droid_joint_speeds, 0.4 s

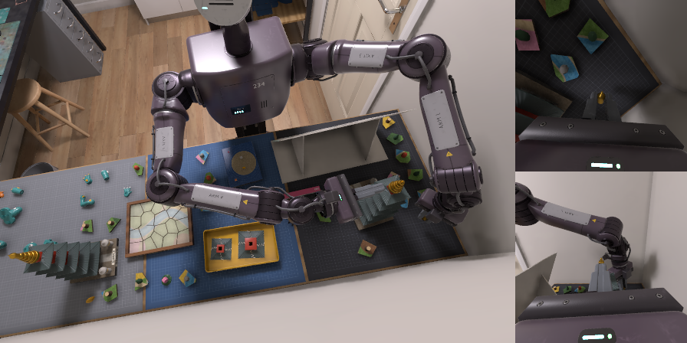R joints 83 15 -84 83 -7 23 -98, 514 254 284, -3 100 0, 100 3 0, 0. L joints -53 141 22 69 -52 35 65, 596 460 71, 12 5 -99, 80 59 12, 14. Torso joints 591. Base. Camera 648 -43 897, -39 2 -92, 23 97 -8

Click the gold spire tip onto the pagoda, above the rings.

[0.00, 0.00, 0.00, 0.00, 0.00, 0.00, 0.00, 1.00, 0.28, -0.06, 0.05, 0.37, -0.25, -0.49, -0.54, 1.00, 0.001, 0.000, 0.000, 0.000]
